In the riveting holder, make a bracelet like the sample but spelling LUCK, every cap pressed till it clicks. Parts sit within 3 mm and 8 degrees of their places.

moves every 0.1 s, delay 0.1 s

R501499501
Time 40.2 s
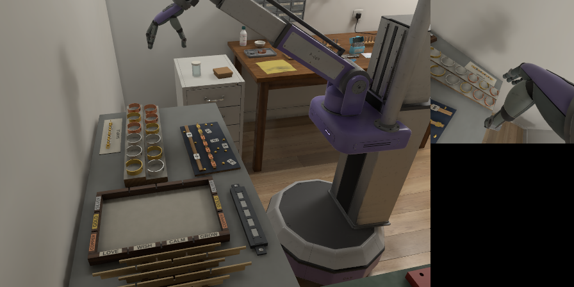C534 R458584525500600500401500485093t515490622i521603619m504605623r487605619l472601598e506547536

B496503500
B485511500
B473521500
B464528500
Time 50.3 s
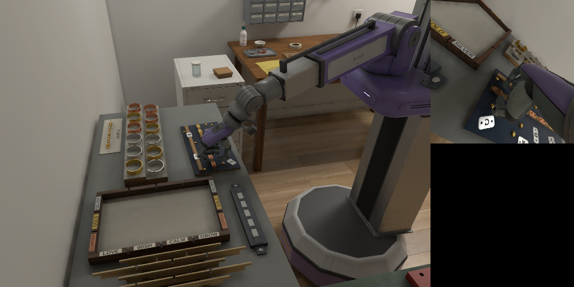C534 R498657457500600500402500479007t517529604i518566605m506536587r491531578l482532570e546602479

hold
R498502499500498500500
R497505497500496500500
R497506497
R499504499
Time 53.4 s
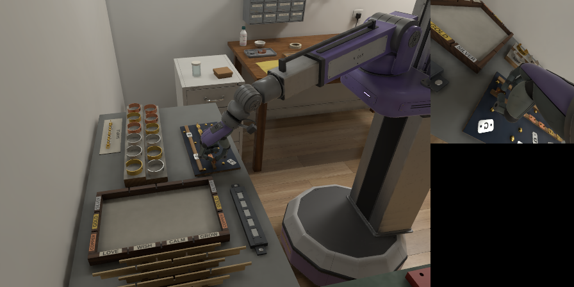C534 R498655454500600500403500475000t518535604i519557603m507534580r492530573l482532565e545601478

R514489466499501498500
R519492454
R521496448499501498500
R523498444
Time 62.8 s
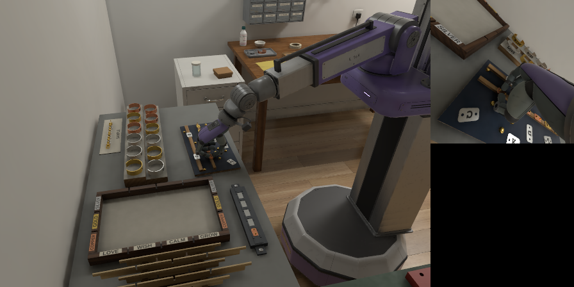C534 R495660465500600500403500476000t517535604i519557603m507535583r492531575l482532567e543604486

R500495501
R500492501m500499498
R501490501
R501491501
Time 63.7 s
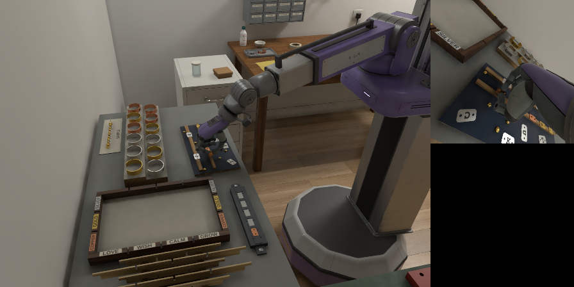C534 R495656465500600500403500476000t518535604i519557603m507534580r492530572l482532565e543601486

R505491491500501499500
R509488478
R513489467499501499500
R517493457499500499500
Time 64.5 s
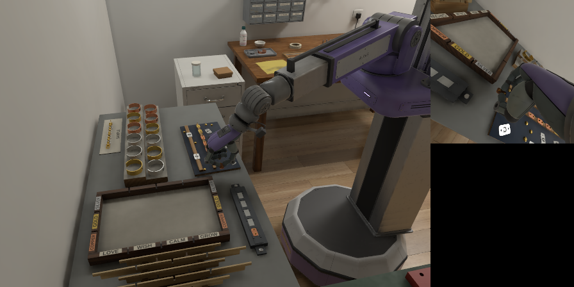C534 R504652441503600499403502477000t518535604i519557603m507534580r492530572l482532565e549597468

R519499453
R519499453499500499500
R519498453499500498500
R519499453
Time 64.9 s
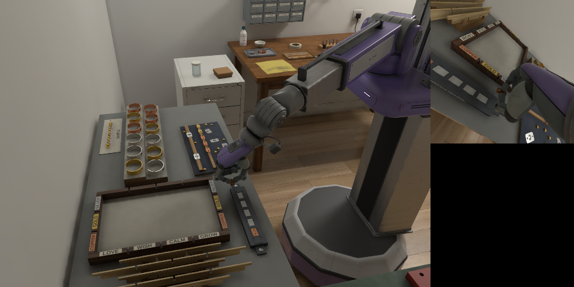C534 R511652422504600498402503478000t518535604i519557603m507534580r492530572l482532565e554597452

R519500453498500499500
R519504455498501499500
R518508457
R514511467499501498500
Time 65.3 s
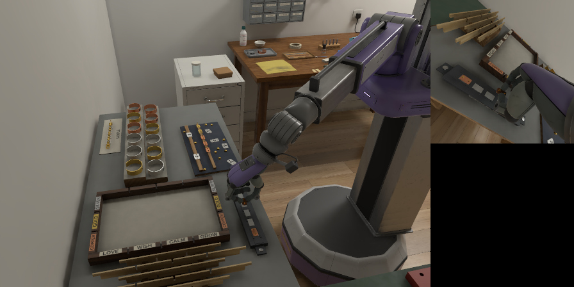C534 R519653403506600497402505479000t518535604i519557603m507534580r492530572l482532565e558598435

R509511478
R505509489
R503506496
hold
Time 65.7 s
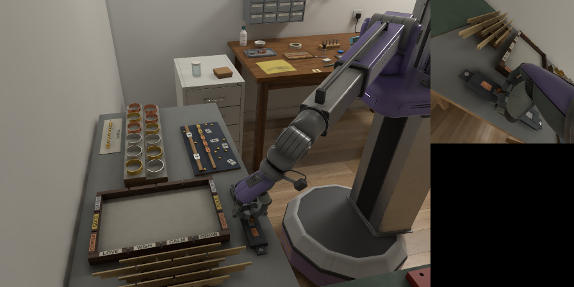C534 R522658395507600497402506480000t518535604i519557603m507534580r492530572l482532565e561601426

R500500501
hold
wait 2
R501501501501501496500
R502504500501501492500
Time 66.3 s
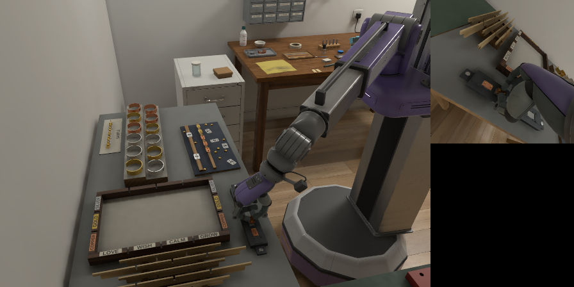C534 R522658395507600496402506480000t518535604i519557603m507534580r492530572l482532565e561602426

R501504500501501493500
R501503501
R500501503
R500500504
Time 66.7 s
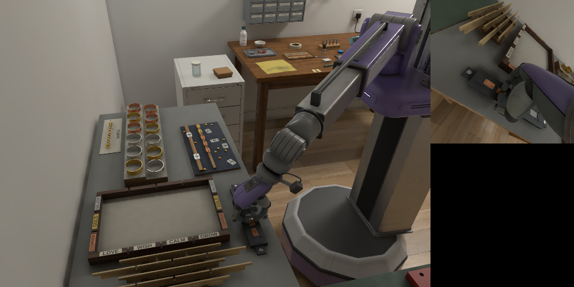C534 R523660395515599497403514481000t518535604i519557603m507534580r492530572l482532565e558602424

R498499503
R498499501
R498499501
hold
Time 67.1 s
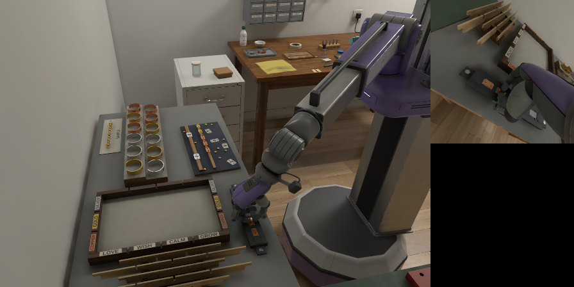C534 R522660395515599497403514481000t518535604i519557603m507534580r492530572l482532565e557603425

hold
Rt500501500i500499500r500500499
Rt500500499i500501500r500500501
Rt500499500r499500500
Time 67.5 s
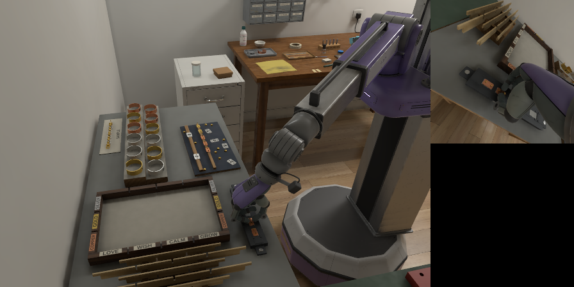C534 R522660395514599498403514481000t518535604i519557603m507534580r492530572l482532565e557603425

Rr500500499
Rt500498500i500502501r500500499
Rt500498500i499503501
Rt500495501i499507502
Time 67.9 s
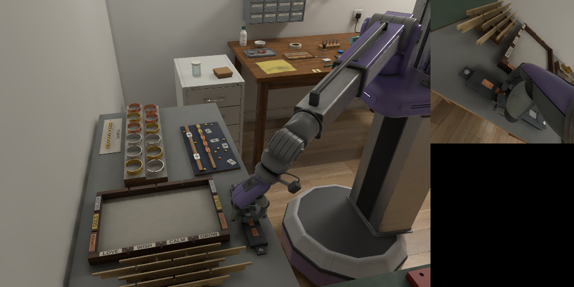C534 R522660395515599498403514481000t518534604i519557603m507534580r492530573l482532565e557603425

Rt500495500i498511502m500501503r500500502l500500502
Rt500497500i498512503r500501503l500500504
Ri498510502
Ri498507502m499501503r499501503
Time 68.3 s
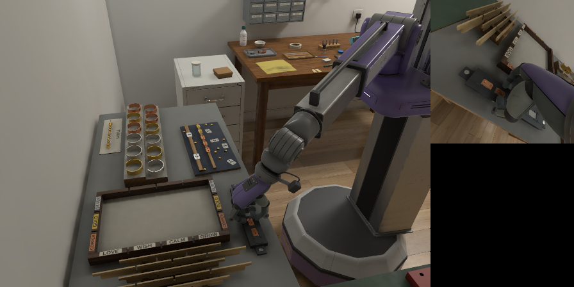C534 R522660395514599497403514481006t518529604i518566604m507534582r492531575l482531568e557602425

Ri498506502m499501503l500501502
R500500501i499505503l500501502
R500499501m500501502
R501497501501500502500i499504503
R503496502501499506500
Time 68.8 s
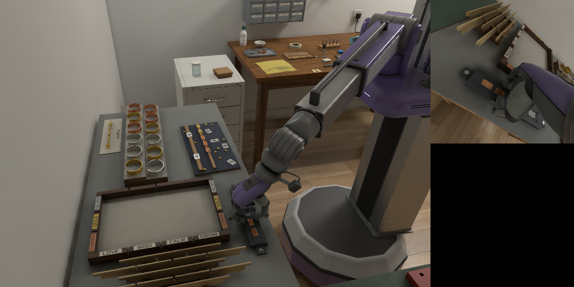C534 R522659395514599497403513481008t518529604i518568605m506535586r491531578l482532570e557602425

R504495502501499509500i499501502
R505494503501499510500i500497499
R504494503501499509500i501495498
hold
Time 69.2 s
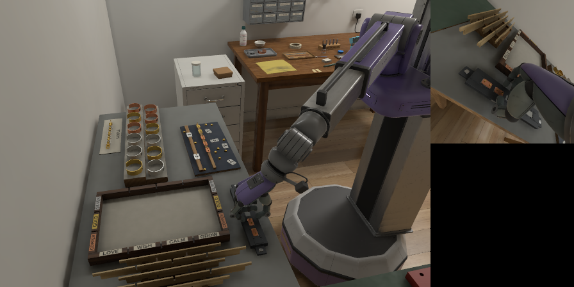C534 R522658396504600499402504480009t518529604i517571607m506536586r491531578l482532570e562602425

hold
hold
R499494504
R497489510
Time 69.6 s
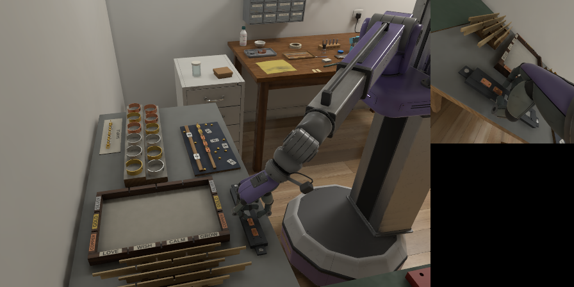C534 R523657396500600500402500479007t518529604i518567605m506536586r491531578l482532570e565603426

R492486523500499500500
R488487536
R483490548
R480494554
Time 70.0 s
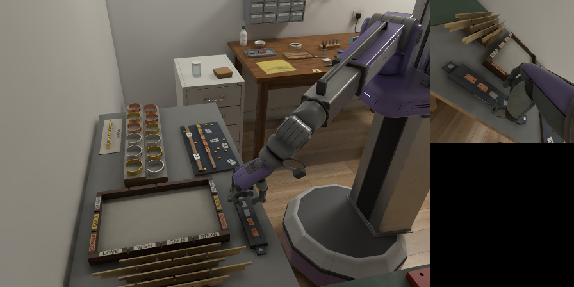C534 R519653406500600500402500479007t518529604i518567605m506536586r491531578l482532570e563599433

R478497558500499500500
R478499559
R479499559
R479499559
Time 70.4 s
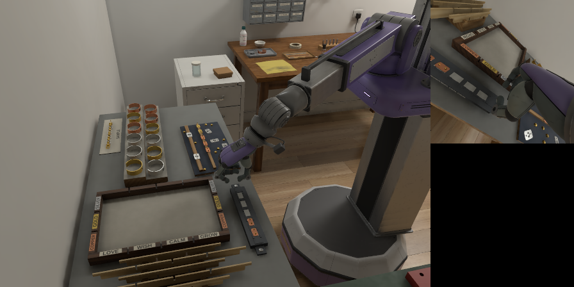C534 R511652428500600499403500477007t518529604i518567605m506536586r491531578l482532570e557598453

R479499560
R479499560501499500500
R479499558
R479500558
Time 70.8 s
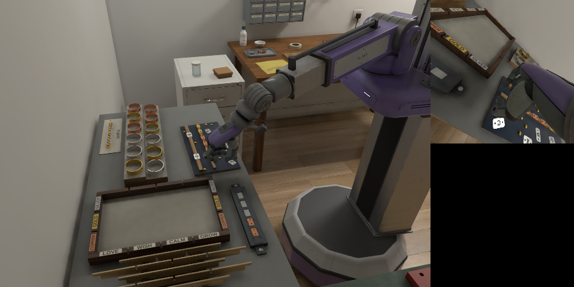C534 R503652451500600500403500477007t518529604i518567605m506536586r491531578l482532570e551598472

R481503554
R483506549500499501500
R487509537
R491510526
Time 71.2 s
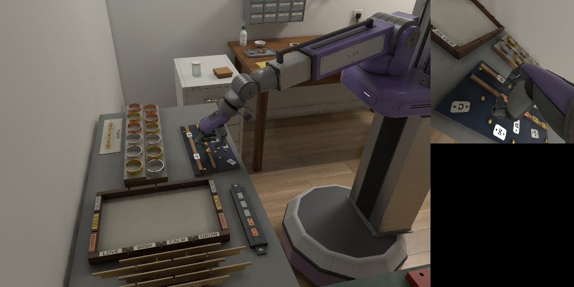C534 R495654471500600500403500476007t518529604i518567605m506536586r491531578l482532570e545599490

R495508513
R498505506
R500502502
hold
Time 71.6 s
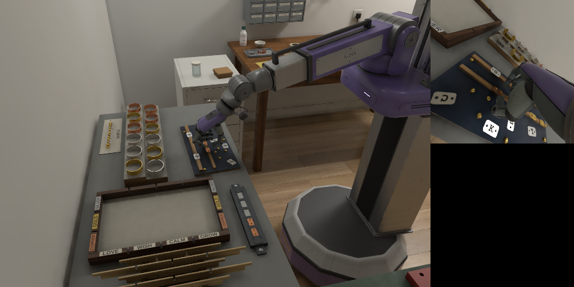C534 R493657476500600500403500475007t518529604i518567605m506536586r491531578l482532570e542602496

hold
R499502498500499500500
R498506495500498500500
R498507496
R500505498
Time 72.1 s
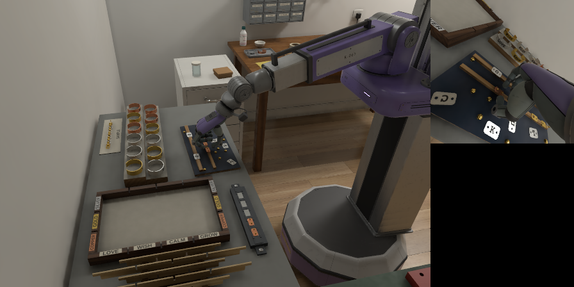C534 R493658475500600500403500474007t518529604i518567605m506536586r491531578l482532570e542603495

hold
hold
hold
Rt499501500i500497500
Rt500503500i501495499
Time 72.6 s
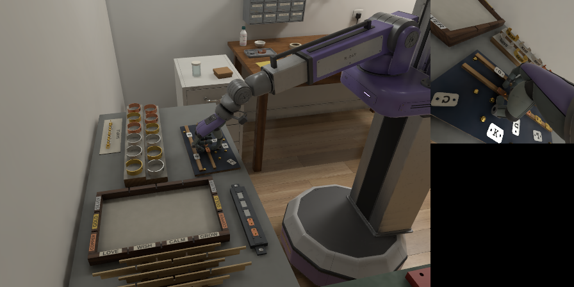C534 R492660475500600500403500474007t518529604i518567605m506536586r491531578l482532570e541604495

hold
Rt500503500i501495499
Rt500503500i500495499
hold
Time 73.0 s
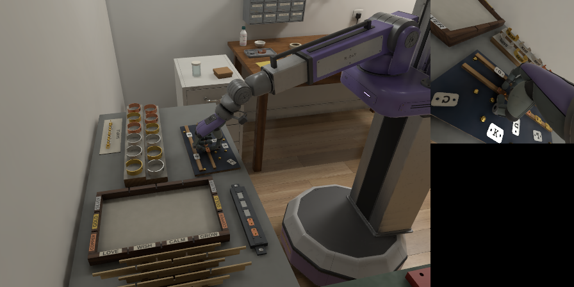C534 R492660475500600500403500474001t518532604i519561604m506536586r491531578l482532570e541604495

Rt500503500i501496499
R500499501t500503500i501496499
Rt500499499i500499499
Rt500500498m500499498r500499497l501500498
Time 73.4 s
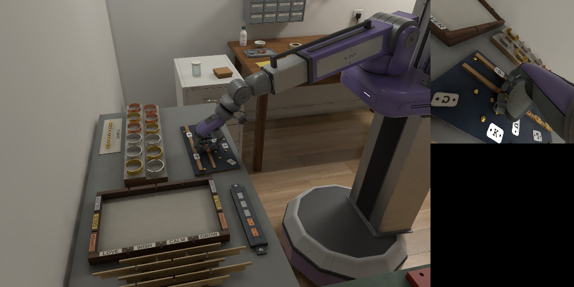C534 R492660475500600500403500474000t517535605i520557603m506536586r491531578l482532570e541604495

Rt500502498i500498499m500499496r500499496l501499497
R501498501m500498496l501499497
R501497501t500502500m500499496r500499496l501500497
R500495501r500499496l501500498
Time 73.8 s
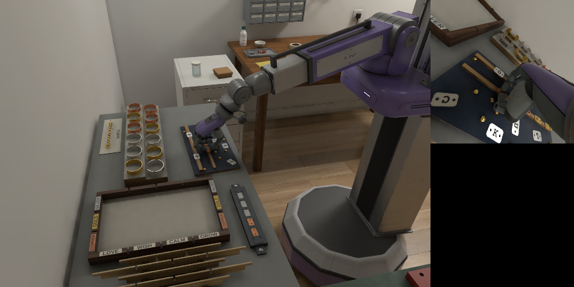C534 R492660475500600500403500474000t518535603i519557603m506535583r491530575l482531567e541604495

R500493501m500500498
R500490501
R501490501
hold
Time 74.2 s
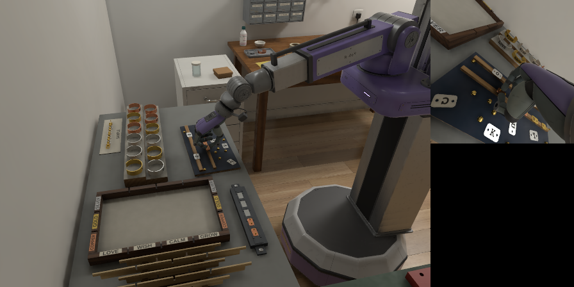C534 R492657475500600500403500474000t518536604i519557603m506535581r491530573l482531565e541602495

hold
hold
R502495497
R505490490
R510488478499499500500
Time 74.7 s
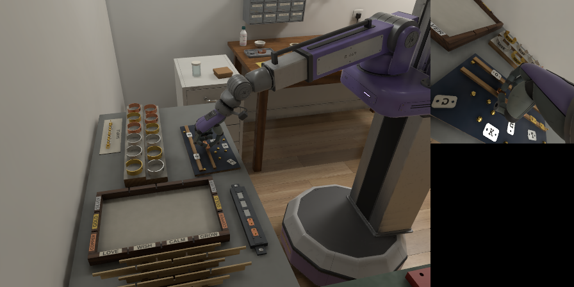C534 R493656474500600500403500474000t518536604i519557603m506535581r491530573l482531565e542601494

R514490467
R517493457
R519496453499500499500
R520498452
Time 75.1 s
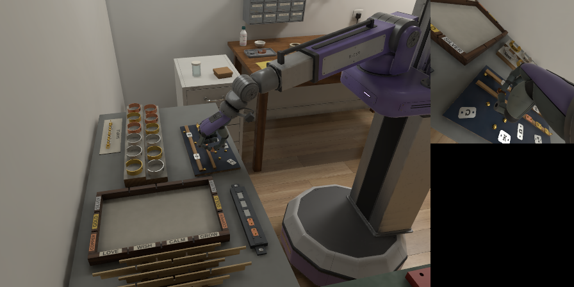C534 R497652462500600499404500473000t518536604i519557603m506535580r491530573l482531565e545598485

R520499452
R520499451498500500500
R520499451
R520499452498499500500
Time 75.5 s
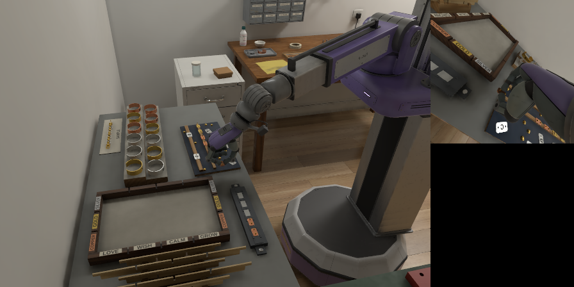C534 R505652443500600499404500473000t518536604i519557603m506535580r491530573l482531565e551598469

R520499452
R520500451
R520501451499500499500
R519504453498500499500
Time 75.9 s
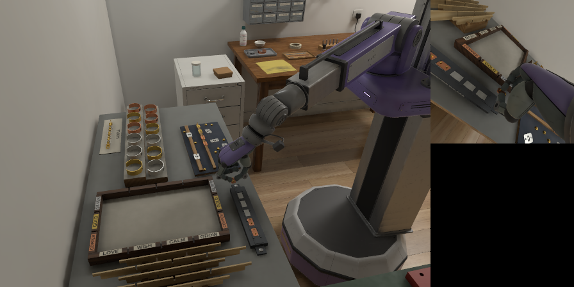C534 R512652423500600497404500473000t518536604i519557603m506535580r491530573l482531565e556598453

R518507457
R514510466
R509512478499499500500
R505510490
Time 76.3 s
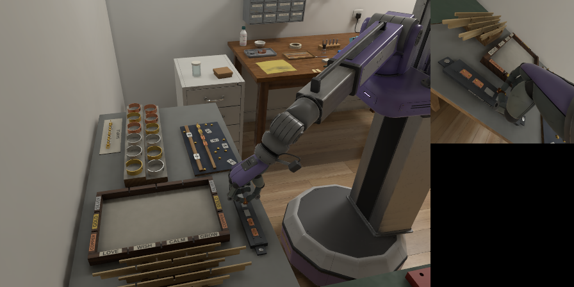C534 R519655406501600496404500473000t518536604i519557603m506535580r491530573l482531565e561601438

R502506496
hold
hold
hold
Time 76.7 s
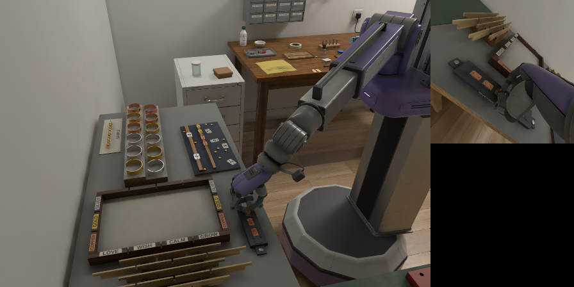C534 R520658403501600495404500472000t518536604i519557603m506535580r491530573l482531565e562604435

R501501501501501495500
R502503500502502491500
R501504500502501492500
R501503501
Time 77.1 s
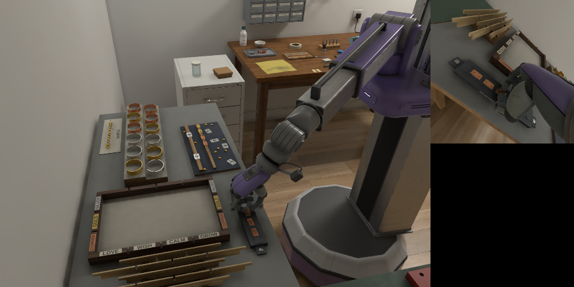C534 R521659403507600497404506473000t518536604i519557603m506535580r491530573l482531565e559603434

R500501503
R499500503
R498500503
R498499502
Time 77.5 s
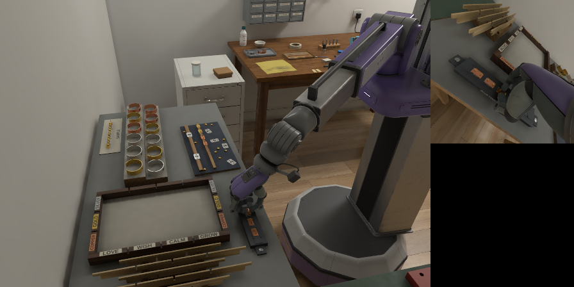C534 R521660403510599498404509473000t518536604i519557603m506535580r491530573l482531565e558603434

R498499501
hold
hold
hold
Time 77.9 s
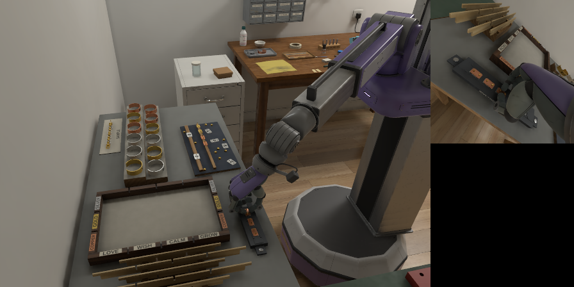C534 R520660403510599498404509473000t518535604i519557603m506534580r491530573l482531565e557603434

Rt499500499i500499499r500500499
Rt500500499i500501500r500500501l500500501
Rt500499500r499500500l499500500
Rr500500499l501500500
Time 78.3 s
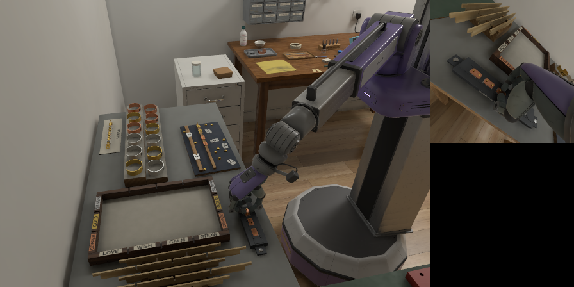C534 R520660403510599498404509473000t518535604i519557603m506534580r491530573l482531565e557603434

Rt500499500i500502500r500500499l501500500
Rt500498500i500502501l501500500
Rt500494500i499505501
Rt499493500i498508501m500501503r500501502l500501502
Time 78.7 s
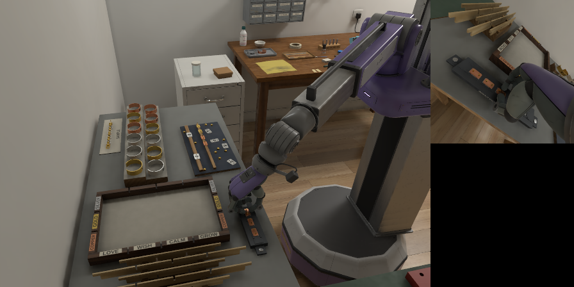C534 R520660403510599498404509473000t518534604i519558603m506534580r491530573l482531565e557603434

Rt499496500i498509502r500501503
Rt499500500i498508502m500501503r500501503l500501502
R500499501i499506502m500501503r500501503l500501502
R500498501i499505502l500501504
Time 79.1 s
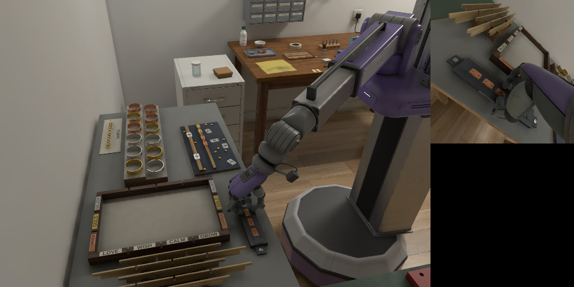C534 R520660403510599497404509473007t517528604i518565604m506535583r491531575l482532566e557603434

R502495502501502503500m500501502
R505492504502505508500i499503502m500500502r500500501
R506492505503506510500i500500501
R505495503i500497500
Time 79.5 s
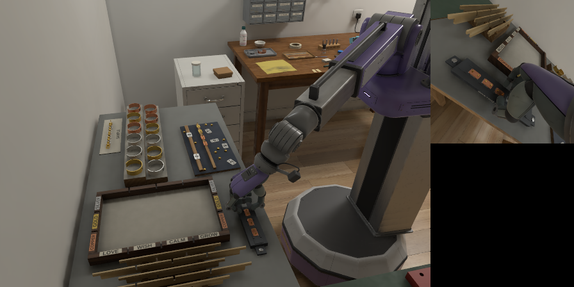C534 R520659404505600499403505476009t517529604i517569606m507536586r491531578l482533570e560603434

hold
Ri500498499
Ri500499499
R500497502
R499493505
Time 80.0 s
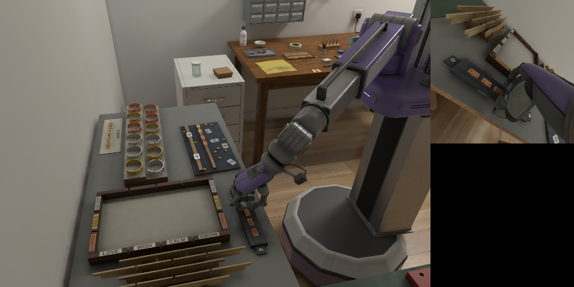C534 R521658404500600500402500479007t517529604i518567605m507536587r491531578l482533570e564603433

R497489510
R492487522
R488487535
R484490545
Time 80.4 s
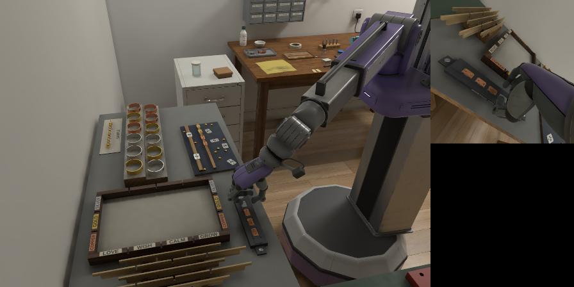C534 R520654408500600500402500479007t517529604i518567605m507536587r491531578l482533570e563600437

R483494548
R482497549
R482499550
R482499551
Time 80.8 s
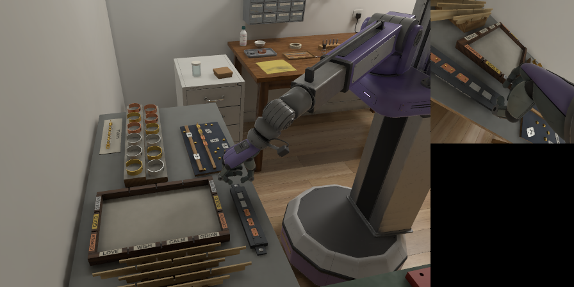C534 R513652426500600500402500479007t517529604i518567605m507536587r491531578l482533570e558598452

R482499550
R482499550
R482499550
R482499550
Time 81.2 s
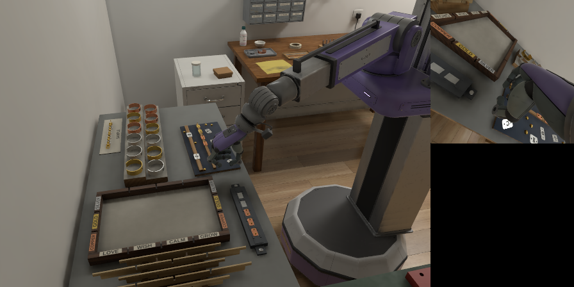C534 R506652446500600500402500479007t517529604i518567605m507536587r491531578l482533570e553598469

R482499550
R482500551500499500500
R482500550
R482503550
